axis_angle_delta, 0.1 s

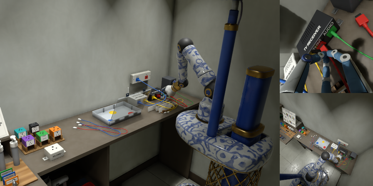R 599 -159 840, 74 0 -67, -66 -18 -73, 0, tips 0 -6 146, 8 4 147, -7 4 149. Base. Camera -652 1164 1556, 70 -61 -36, -64 -77 5

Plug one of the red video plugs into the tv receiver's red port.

position: 0.2 -0.2 -0.1; rotation: 0.72 -0.69 -0.04 6.8; gripper: 0.1; thumb: 0.0 0.5 -0.2; index: -0.9 -0.5 -0.5; middle: 1.3 -0.7 -0.7
